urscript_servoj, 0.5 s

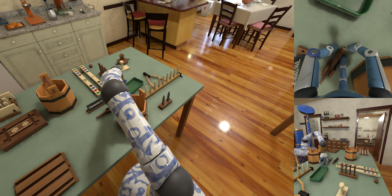R joints -12 63 -32 63 32 61 145, 663 -34 17, 2 0 -100, -96 -27 -1, 35, tips 0 -26 147, 22 13 146, -22 13 146. Torso joints 505. Base. Camera 11 113 730, 61 -33 -72, -47 -88 0
servoj([-0.2160, 1.0928, -0.5514, 1.1061, 0.5608, 1.0667, 2.5228])
rq_move(193)
set_thumb([0.000, -0.026, 0.147])
set_index([0.022, 0.013, 0.146])
set_middle([-0.022, 0.013, 0.146])
set_torso([0.505])
set_base([0.000, 0.000, 0.0000])

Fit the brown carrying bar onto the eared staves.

servoj([-0.2160, 1.0952, -0.5498, 1.1083, 0.5621, 1.0617, 2.5218])
rq_move(191)
set_index([0.022, 0.012, 0.146])
set_middle([-0.023, 0.013, 0.147])
set_base([0.000, 0.000, 0.0001])
